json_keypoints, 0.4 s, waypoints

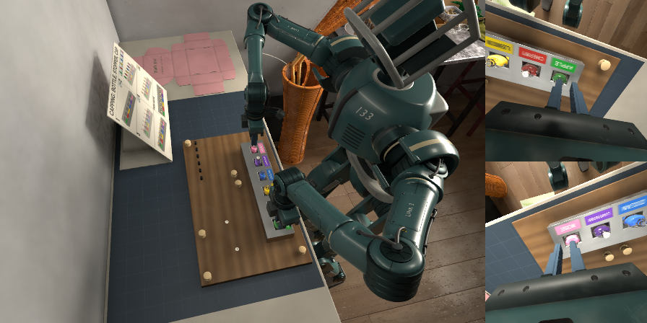R 346 -166 84, 0 0 -100, 11 99 0, 15. L 348 170 84, 0 0 -100, -8 100 0, 16. Base. Camera 551 572 914, -14 -61 -78, -98 22 0
{"right": {"points": [346.0, -166.6, 204.3, 344.2, -184.1, 84.2, 348.1, -148.8, 84.3]}, "left": {"points": [347.1, 170.7, 204.2, 346.2, 188.3, 84.1, 348.9, 152.2, 84.2]}, "base": [0.0, 0.0, 0.000]}

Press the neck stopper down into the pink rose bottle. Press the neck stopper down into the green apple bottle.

{"right": {"points": [361.1, -144.1, 219.3, 358.7, -166.9, 99.3, 364.0, -121.5, 99.3]}, "left": {"points": [346.7, 190.4, 219.2, 345.1, 212.9, 99.2, 348.9, 168.9, 99.1]}, "base": [-0.6, -0.4, 0.000]}
